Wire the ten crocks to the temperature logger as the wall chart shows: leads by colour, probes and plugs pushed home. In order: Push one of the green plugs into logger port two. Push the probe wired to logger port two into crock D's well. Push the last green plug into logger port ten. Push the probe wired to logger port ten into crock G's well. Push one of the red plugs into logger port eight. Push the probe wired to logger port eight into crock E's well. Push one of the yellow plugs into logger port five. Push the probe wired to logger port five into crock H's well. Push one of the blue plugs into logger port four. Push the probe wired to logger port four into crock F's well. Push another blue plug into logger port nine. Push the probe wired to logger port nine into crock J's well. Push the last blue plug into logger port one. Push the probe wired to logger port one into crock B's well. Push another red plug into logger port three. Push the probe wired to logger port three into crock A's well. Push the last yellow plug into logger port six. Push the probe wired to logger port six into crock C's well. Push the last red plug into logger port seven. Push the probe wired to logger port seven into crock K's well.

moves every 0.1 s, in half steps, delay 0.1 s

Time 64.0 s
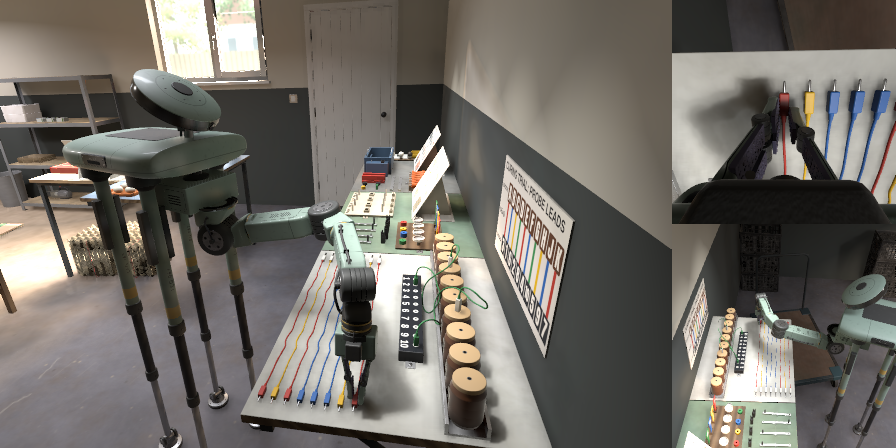C522 R503662411497599485402500521011e485602509

R513438506505536498500
R514434507506538496500e486470479
R516436508506538496500e485468477
R517434511509538496500
R519436512510536494500
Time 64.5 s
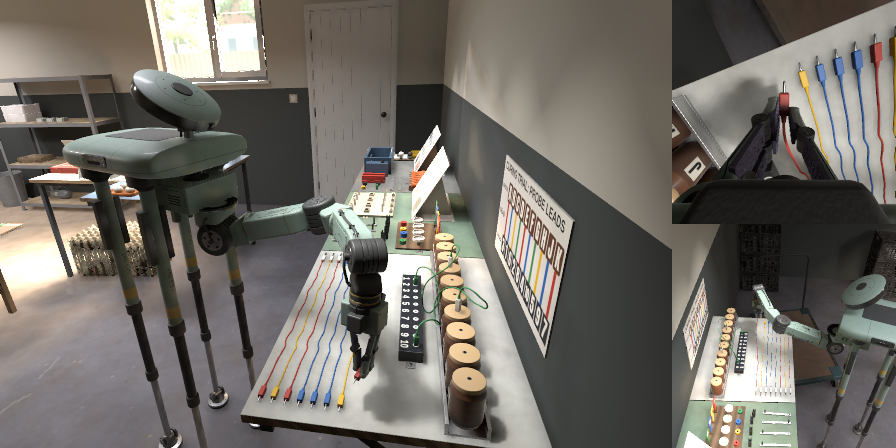C522 R506645413495599491415500552011e483596505

R520444514511536492500
R523444516512536490500
R524446519511534488500
R525448522512534486500e482466491
R525454522511534483500e485464495
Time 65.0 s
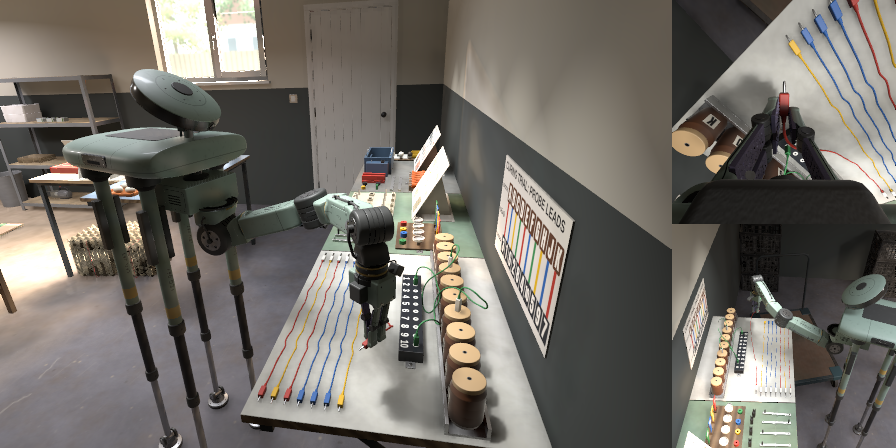C522 R512629418503600502437500578011e478589499

R526456524512532481500
R529458528513532479500
R528464530511530479500
R529468532510528476500
R529472535509526473500
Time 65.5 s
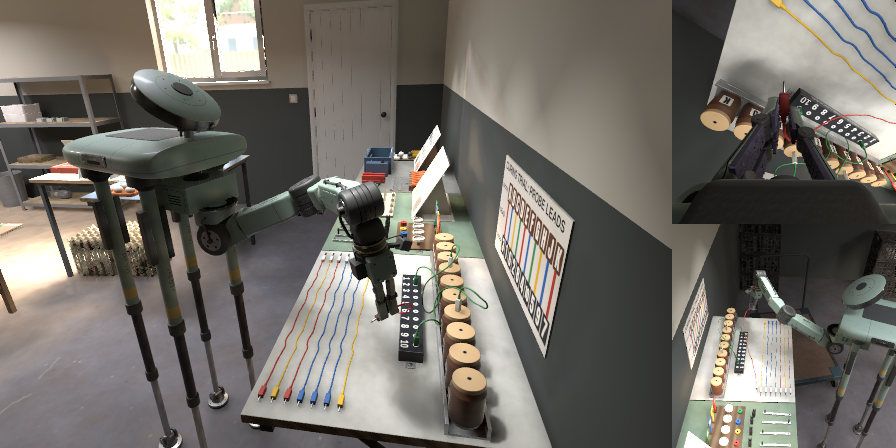C522 R520618425523597509463500593011e475581501

R529476537509524473500e507484553
R526480538508524471500e517500555
R528486539506522470500e523514561
R527490540505520467500e524522564
R527496540505518467500
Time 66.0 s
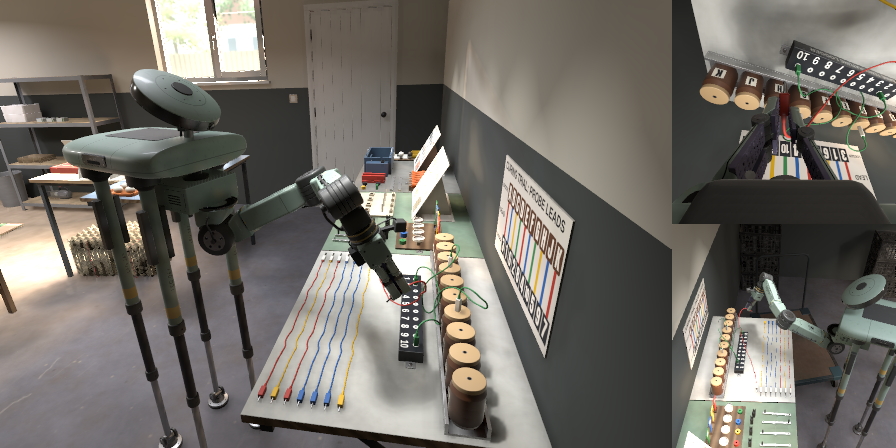C522 R527612436550586507485500599011e479578516

R526502542504516466500e514516570
R525506544502516465500e515524572
R525512544500514464500e511524575
R523518543500512464500e511532568
R520524541500510464500e510540565
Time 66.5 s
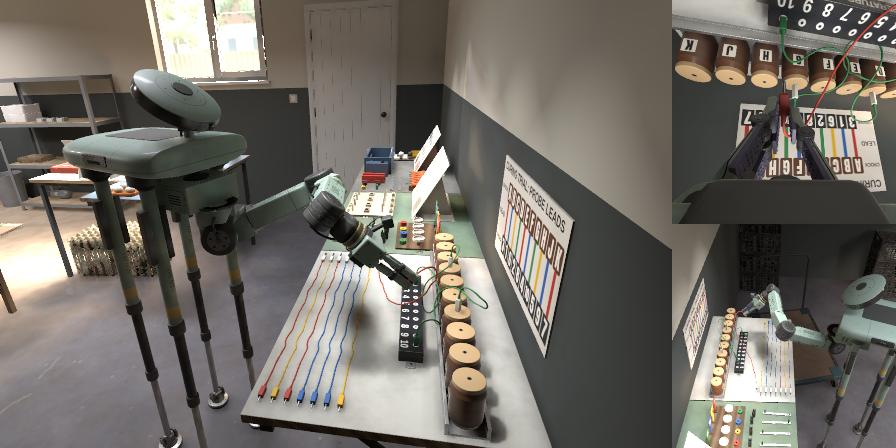C522 R534614449579562499501500600011e483586539

R520532541498508463500
R520540541498508463500
R518554540499506462500
R515566537497506462500
R512584530497504465500
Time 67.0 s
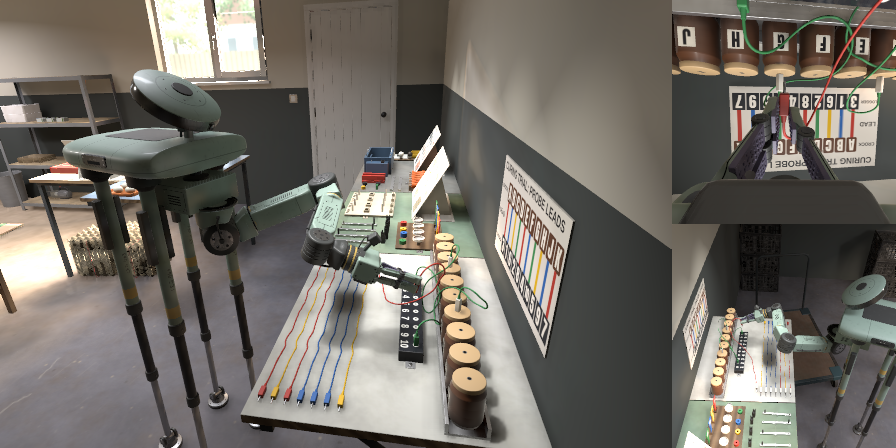C522 R539625459594534493507500600011e483592552

R507594526496502471500
R502582514498502481500
R502558505500500491500
R501534503
hold
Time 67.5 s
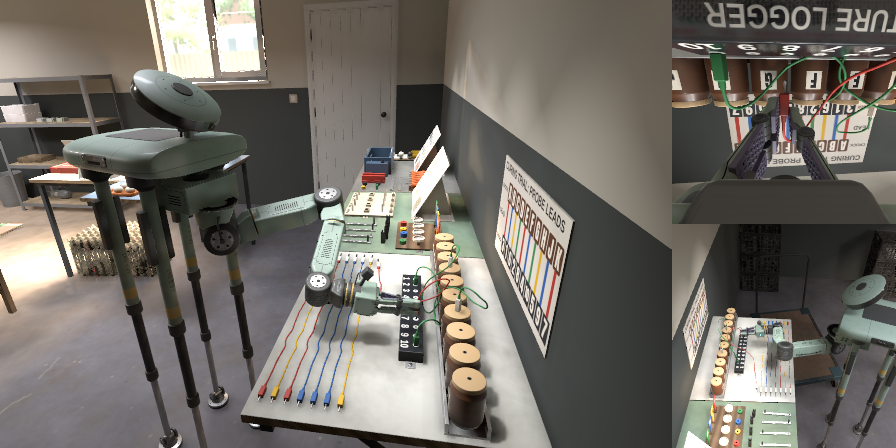C522 R540645463598516491509500600011e486605554

hold
R500498500
R500502500
R499518502497500501500
R500532504496500500500
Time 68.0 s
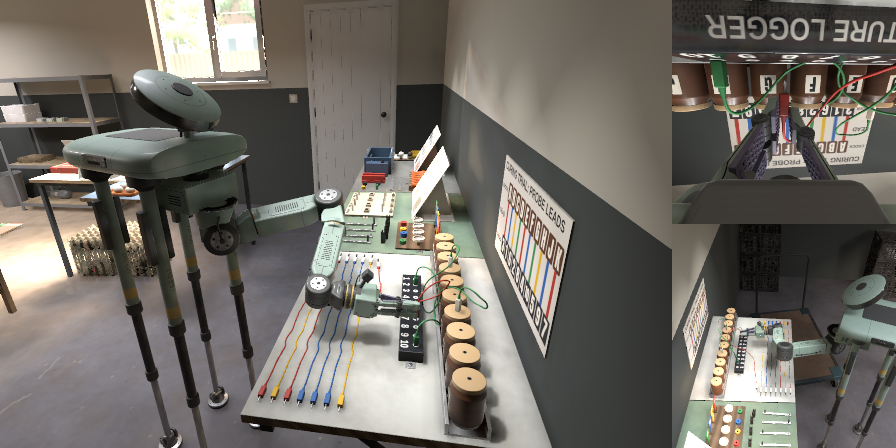C522 R540646463598516491509500600011e486606554

R501532503497500501500
R502522501
R500518500501500503500
R502524501
R503528499500500504500
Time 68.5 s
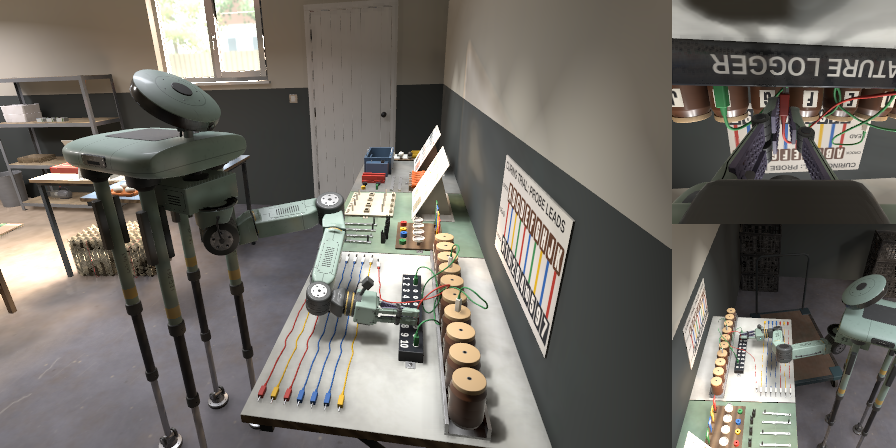C522 R540652464598516491509502600011e487611554

R503528499
R501528498
R501524498
R503508499501502503500e499492502
R500498500502502501500
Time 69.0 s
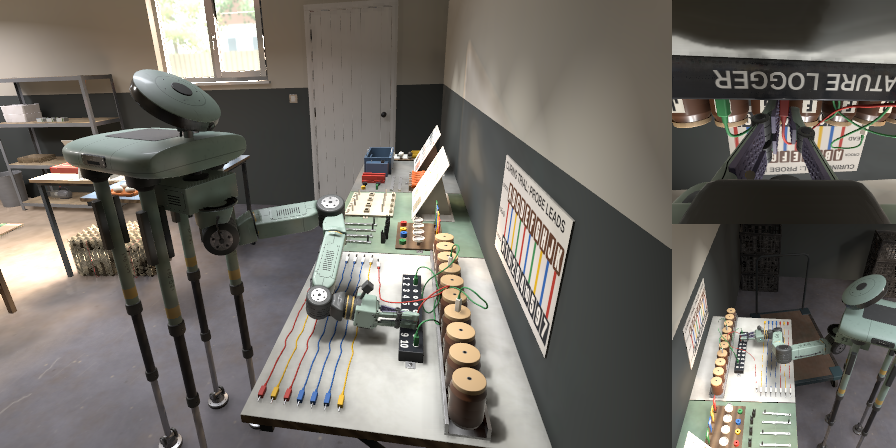C522 R540654464598516491509502600011e487613553

R500496500500500500500
hold
hold
R500496500501500498510
R500496500501500498509
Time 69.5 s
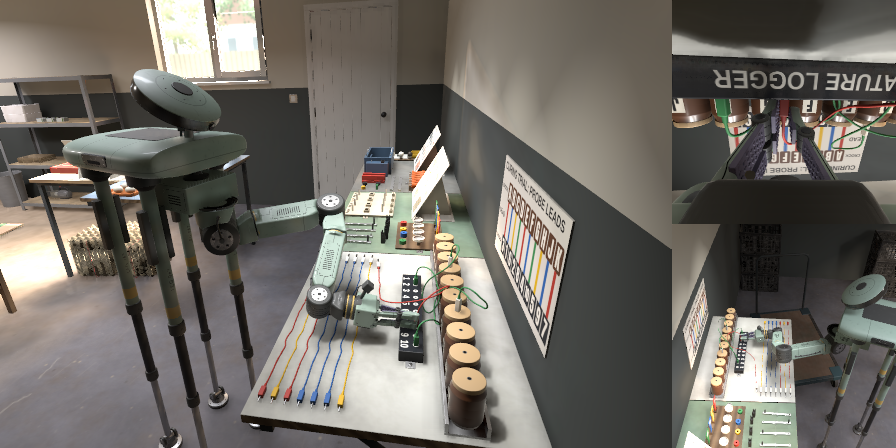C522 R540654464598516491509502600012e487611554

hold
hold
R488500501
R468496502
R448490505
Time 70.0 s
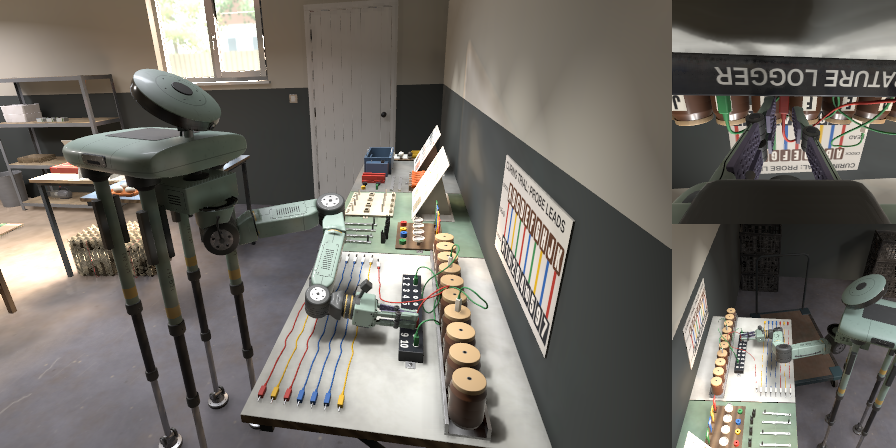C522 R538654464598516491509502600020e487611553

R431486508
R437478513501496507500
R459468520504488518500
R478464531504480527500
R486462542503476530500
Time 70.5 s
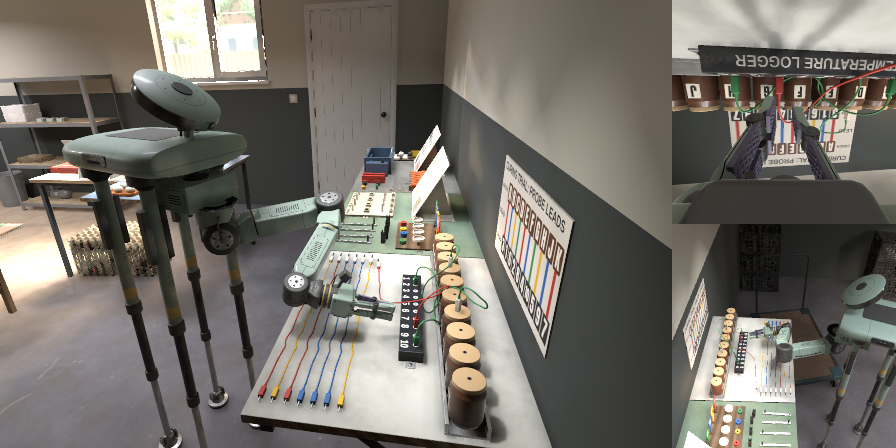C522 R524648468597524496504501600020e486609554

R493464555500476531500e487470525
R498468562498474530500e481444529
R502472568496474530500e473432536
R502476575496474530500e469444543
R506480581495472529500e467452548
